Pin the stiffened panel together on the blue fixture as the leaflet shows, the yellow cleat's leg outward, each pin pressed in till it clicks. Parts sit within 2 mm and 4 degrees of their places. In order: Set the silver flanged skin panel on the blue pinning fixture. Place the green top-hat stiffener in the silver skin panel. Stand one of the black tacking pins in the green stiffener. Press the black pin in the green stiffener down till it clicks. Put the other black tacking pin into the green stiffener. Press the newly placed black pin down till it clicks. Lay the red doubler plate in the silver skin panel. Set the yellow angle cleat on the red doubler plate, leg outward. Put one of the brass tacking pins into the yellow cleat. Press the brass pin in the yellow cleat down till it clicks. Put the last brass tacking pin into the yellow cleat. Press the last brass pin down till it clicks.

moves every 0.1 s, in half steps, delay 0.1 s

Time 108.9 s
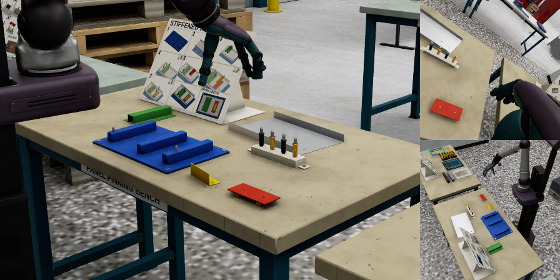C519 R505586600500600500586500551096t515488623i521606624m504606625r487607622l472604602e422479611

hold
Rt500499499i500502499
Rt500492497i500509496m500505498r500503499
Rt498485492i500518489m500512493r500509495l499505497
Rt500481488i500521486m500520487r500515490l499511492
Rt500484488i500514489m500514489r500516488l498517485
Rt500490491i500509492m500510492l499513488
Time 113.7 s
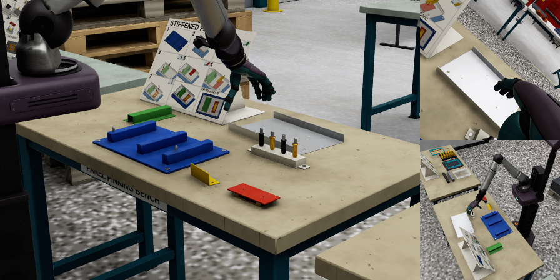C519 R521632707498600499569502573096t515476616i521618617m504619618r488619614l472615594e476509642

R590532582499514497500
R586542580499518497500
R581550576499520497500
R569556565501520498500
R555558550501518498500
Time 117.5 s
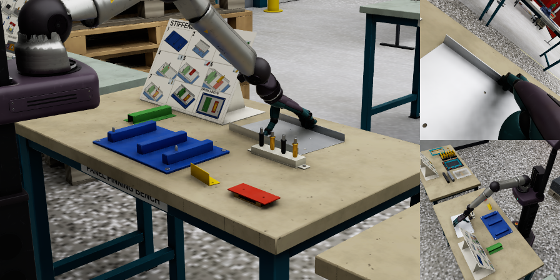C519 R549663733500600500582500557096t515469609i521629608m505626610r488630605l470624585e472548690

R496502494t501486489m499513494
R496498494t502485488i500503498m499513493
R496496494t502484486m499513492
R495492496t502482485m499514492r500503498
R495486496t502481483i499503497
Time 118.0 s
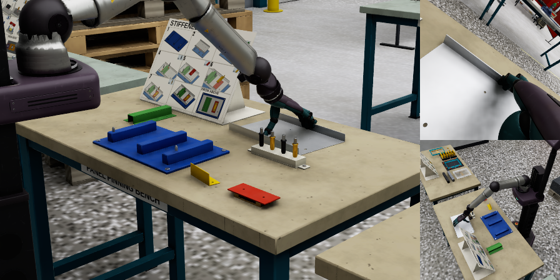C519 R549663733499600500582501557096t515470611i521629608m505627610r488631604l470624585e472548690

R497480497t502480482m498514491
R499472497t502479480m498515490
R500468496t502479480
R500464496t502478478m498516489r499504498
R500464496t503478477i500504497
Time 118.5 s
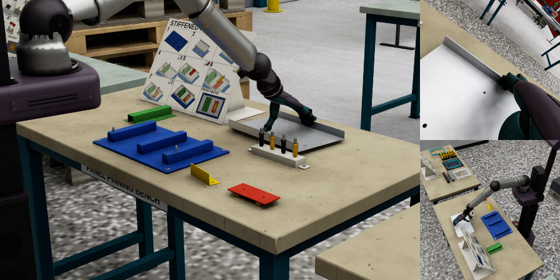C519 R549660733498600499582502557096t514469611i521629607m505627610r488630604l470624585e471545691

R499466497t503477476m498517488
R499470497
R499476497t504477476m498518487
R499482497i501505497m498519487r500505497
R499486497t504476475i501505496
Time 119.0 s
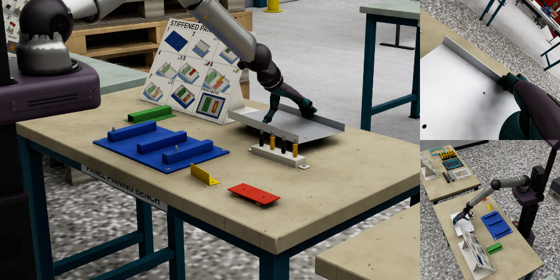C519 R549654732498600499582502557096t514468610i521628608m504627610r487630605l470624585e469540691

Rt505476475i501506496m498519486
Rm498520486r499505496
Rr499506496
Rt505476474m498521485
Ri500507495r499506495
R499490497t506475474
R497478497m499521484
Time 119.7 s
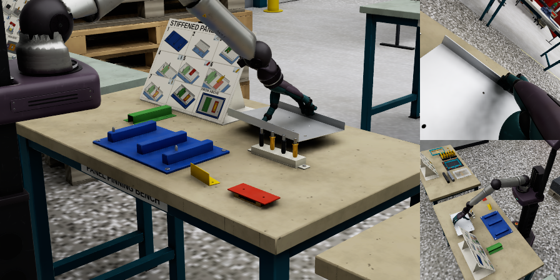C519 R549653732498600499582502557096t514469610i521629608m504628609r488630605l470624585e468540691

R490460492t506475473i500507494m499522484
R478444485
R460436471501498498500i500507494
R436440457t505475472m499522483r499506495
R419454445m499523483
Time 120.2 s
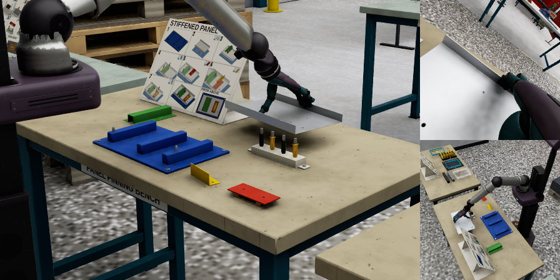C519 R546645731499600499582501557096t516469611i521629607m504628609r488630605l470624585e467531689

R406472438500496500500
R402484439i500507495
R398490437500496500500t506474471m498523482l500501498
R392492441500496500500
R386494447500496500500i499508495m498524482r499506496
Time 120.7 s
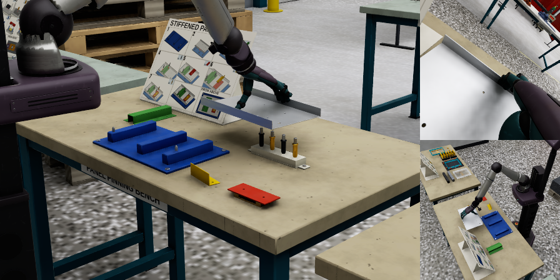C519 R527639718500600499581501558096t515469611i522629607m504629609r488631604l470624585e475514660

R383494454500496500500
R381496464500496500500t506474470i499508494
R378498472
R375498484502496501500m499524481e500498483
R374500492t506474469e503502499
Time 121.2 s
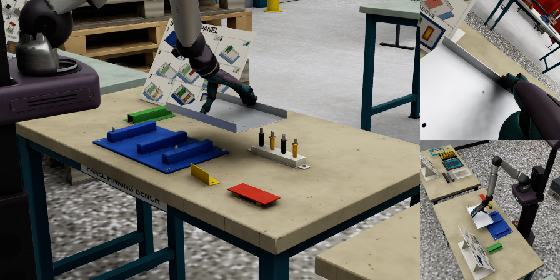C519 R502638709501600499580500560096t515470611i521630608m504630609r487631604l470623586e477511645

R374502501500496500500i499507493e504510517
R375508505t507474469r499505497
R379518507500496500500i499508493
R387528506t509474469
R405534505
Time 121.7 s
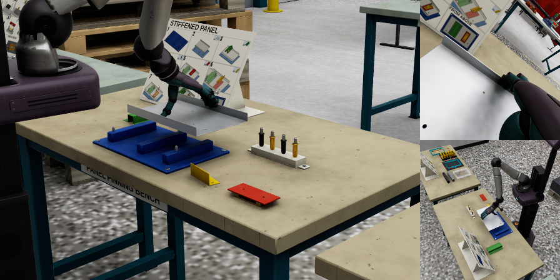C519 R476640709501600500578499562096t514470610i521630607m504630609r487632604l470623586e478514649

R425534504500498500500t510474469r499504497
R445530502m499525480
R463522500t510474469e510538528
Rt510474469e506524513
hold
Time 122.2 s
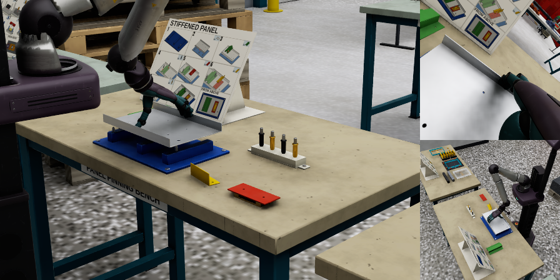C519 R461647711501600500578499563096t514470611i521630607m504630609r487632604l470623586e482525659

R497498497t510473469
hold
Rr499503497
hold
Rm499525479
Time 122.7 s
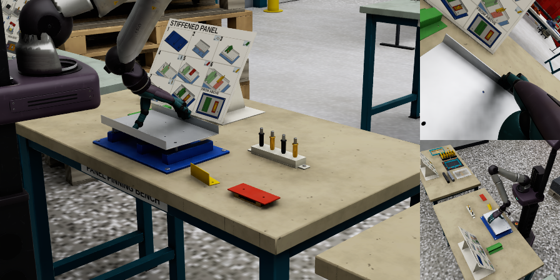C519 R460648710501600500577499563096t517470611i521630607m504629609r487631604l470623586e482526660

R499500497499498497500
R499504497
R499506497497496497500i499507495
R499506497498498499500
R499508497
R499510497m498526479
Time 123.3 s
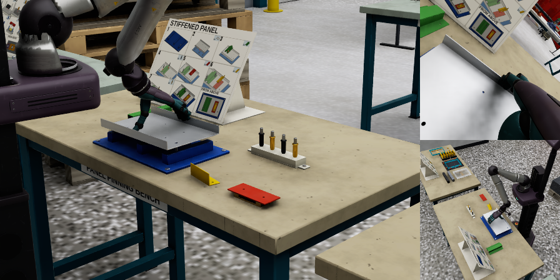C519 R460649710503600499576499565096t517470611i521630607m504629609r487631604l470623586e482527661

R501510498
R501512498m498526478
R499512497
R499512497t505479479i500503498m499519487r500500501l501498503
Rt500493497i500496504m500502501r500496504l501496504
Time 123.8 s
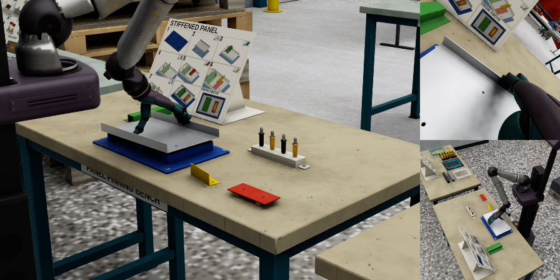C519 R460652710502600499576499564096t517469611i521630607m504629609r487631604l470623586e483530662

R499498497t499499501i500493506m500495505r500493506l501495505
R499488497t498505504m500496504r500495504
R499482497t498503501i500494504m500494504r500495504l501498502
R499468497t499503502i500495504m500494504r500495504l501498502
R499456497t499501500i500495504m500495504l500498503e486456481
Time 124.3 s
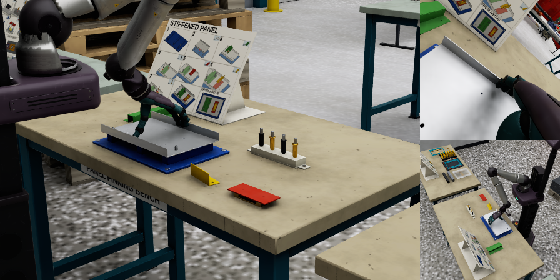C519 R460652710503600499576499564096t516472614i521622613m504624614r487624610l471618591e483530662

R499450497t500501500i500496503m500495503r500495504l500497503
R499452497t500502501m500497503
R499466497t500503502
Ri500498501m500499500
Rt500505502i500496501m500498500
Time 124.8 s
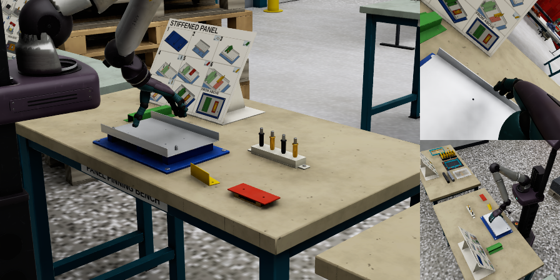C519 R460643710503600499577499564096t515474615i521617618m504618619r487618615l472613596e479520659

Rt500501501i501500500m500500499
Rm500501500
Ri500502499m500501500
hold
hold
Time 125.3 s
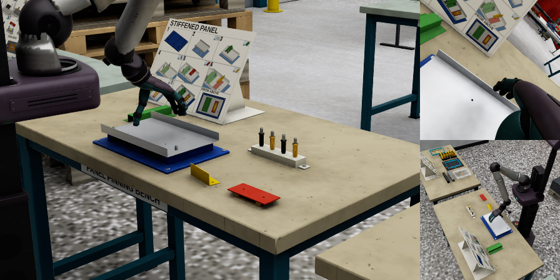C519 R460642710502600499576499564096t515477617i521616618m504617619r487617615l472613596e479519658

hold
R498498499
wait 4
Rt500501501i501498502m500499501r500496501
Rt500505503i502495505m501496503r500475503l500489507
Rt500509505i502492506m502492505r501434485l503453509
Rt500510505i502491505m502491505r502432461l506432485
Rt500506503r503457454l506445457
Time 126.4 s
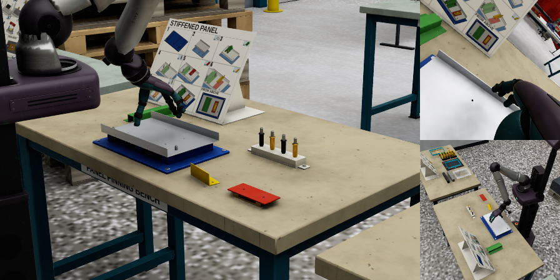C519 R460642710502600499576499564096t515481620i523612622m505613622r487583617l473594607e479519658

Rm500496502r501488467l503476458
Rr501498486l501496480
Rl501500496
R499496502500496500500t500501500i500499500r500500497l500501496
R496490516500488500500t500503501m500498500r500500498
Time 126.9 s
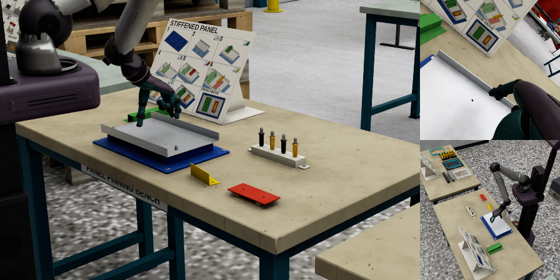C519 R460642710502600499576499564096t515488623i524604625m506606626r490540568l479538563e479519658

R495482533500476500500t500505501i500498500m500495499
R492482553502464501500t500504501
R489484565502458501500t500508502m500499501
R486490572502454501500t500502500i500506498m500498500e489492511
R487492575500454500500t500504500i500502498m500495500e491496516
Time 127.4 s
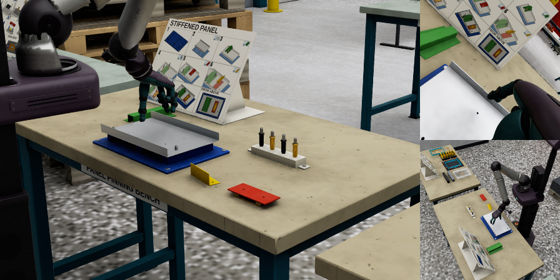C519 R458640718502600499563499577091t515494625i523597627m506602625r490540566l478539560e476515659

R486494576500452500500i500502499m500496500
R486496576502452501500t500504500i501495499m500495500
R487498575502452501500i501501499m500498500
R487498575502454501500t500512501i500501500m500494500r500501498l501500498
R487496575502454501500t500504500i500501499r500501500l501500500
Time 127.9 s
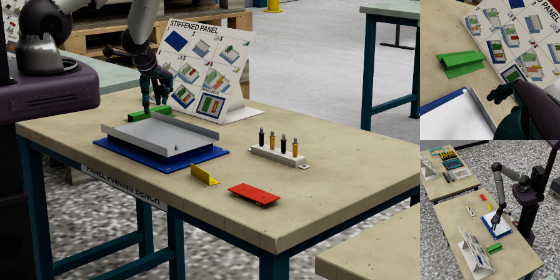C519 R456639735502600500533499595080t515500625i524594627m506596625r490540566l478539560e474515664

R486496576501454503500i500493499m500495500r500500501
R487498575499454502500t500500499m500495500l500500501
R489498575500452500500t500502499i500492499m500495500
R487500575502452501500t500503500i500497500m500495500
R487502575502454501500t500505500i500496500m501495500
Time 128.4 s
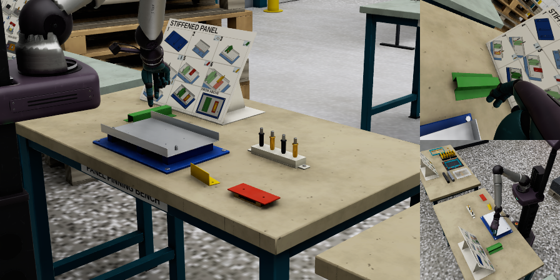C519 R453639752501600500498500600067t515506624i524588626m506588625r490540566l479539560e469516674

R487508575501454503500t500504500i500499500m500499500
R487512575500454500500t500512499i500494499m500496499r500500498l500500498
R488518573500454500500t500504500i500496500m500496500r499500500l500500499
R488520571500454500500t500504500i500495500m500495500r500500501l501500500e482558560
R489528569500454500500i500499500m500500501r500500501l500500501e484570560
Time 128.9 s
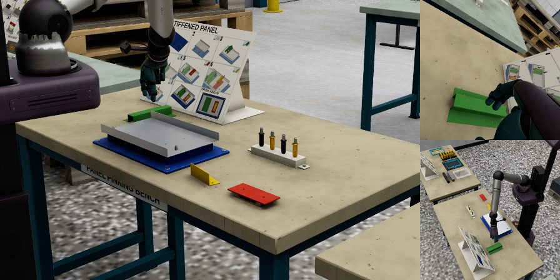C519 R450641769501600500464500593051t515516624i524582625m506581625r490540565l479539559e465523685

R490532563500454500500t500509499i500495499m500497499r500500499l500500499e484574556
R490532550500462500500t500501500i500499500m500499500r500501500l500500501
R494526536500470500500t500508499i500495500m500494499r500500499l500500499
Rt500496501i500500501m500499501r500500501l500500501
R497506507
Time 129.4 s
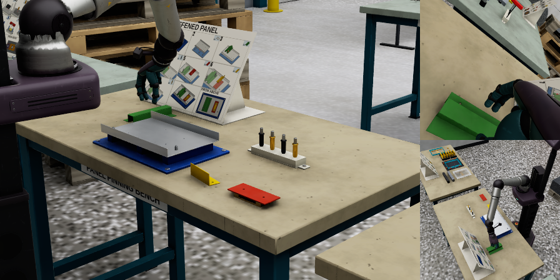C519 R448648782500600500437500578042t515520624i524577625m506577625r490540566l478539559e462537696

Ri500501500
R499500497502500501500t500498500
R499498497
hold
hold
